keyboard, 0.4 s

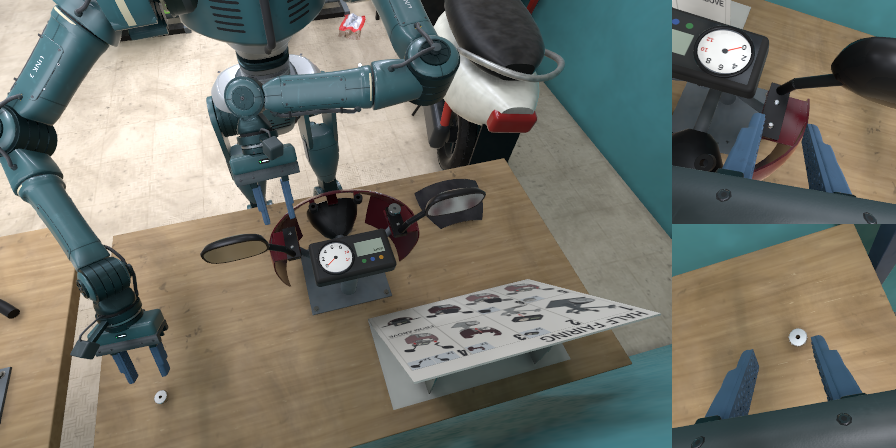R -358 690 48, 15 75 -64, -98 2 -21, 50. L -104 528 307, 18 77 -61, -96 0 -29, 36. Base. Camera 786, 1 88 48, 100 -1 0

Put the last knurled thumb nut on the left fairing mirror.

R> a2 f43 s8 k3 q4
